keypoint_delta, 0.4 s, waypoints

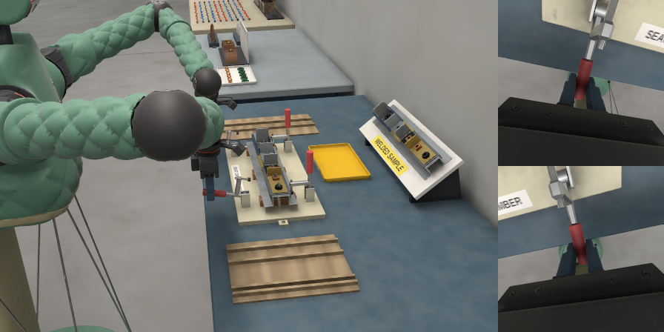R -130 687 1279, -2 100 0, 11 0 -99, 18. L -166 688 1612, -9 100 -2, 11 -1 -99, 18. Base. Camera 748, -2 43 90, 100 4 0

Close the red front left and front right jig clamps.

R536462505473497478470497513 L547463506446488511450488476 B500500500
